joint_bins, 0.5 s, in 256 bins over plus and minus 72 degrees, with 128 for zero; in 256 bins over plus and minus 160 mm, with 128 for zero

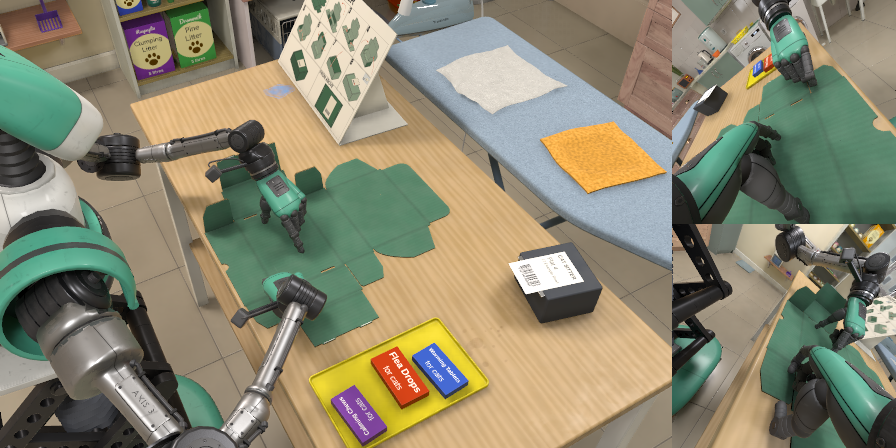R joints 40 70 -50 122 97 -55 -50, 370 -154 -3, 1 7 -100, 9 99 7, 26, tips 15 20 106, 16 79 107, 6 44 75, -10 40 66, -22 39 59. L joints 41 27 -38 105 62 -80 -28, 461 29 12, 0 0 -100, -26 97 0, 74, tips 15 14 122, 15 -106 123, 6 -43 75, -10 -40 66, -22 -39 60. Torso joints 234. Base. Camera 131 -896 1026, 31 63 -71, 88 -47 -3

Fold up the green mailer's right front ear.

131 122 127 128 122 125 135 95 129 125 128 128 127 128 128 128 128 128 128 128 128 128 128 127 128 128 128 128 129 127 155 128 126 129 128 128 128 128 128 128 128 128 128 128 128 128 128 128 128 128
